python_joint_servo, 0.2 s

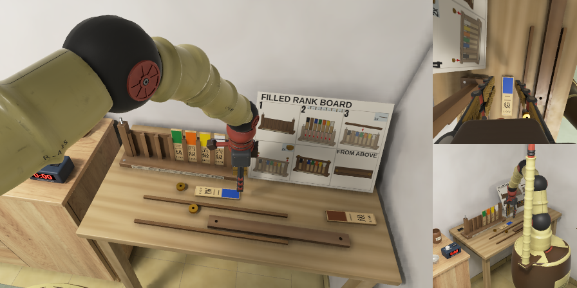R joints 28 22 52 64 0 37 55, 594 -304 865, 7 -4 -100, -99 -11 -7, 50. Torso joints 259. Base. Camera 21 -310 1605, 69 10 -72, 15 -99 0
arm.servo_j([0.496, 0.379, 0.910, 1.124, 0.001, 0.644, 0.961])
arm.gripper.move(0.050)
torso.move(0.259)
base.move(0.000, 0.000, 0.000)

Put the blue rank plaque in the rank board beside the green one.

arm.servo_j([0.505, 0.470, 0.872, 1.064, -0.001, 0.725, 1.013])
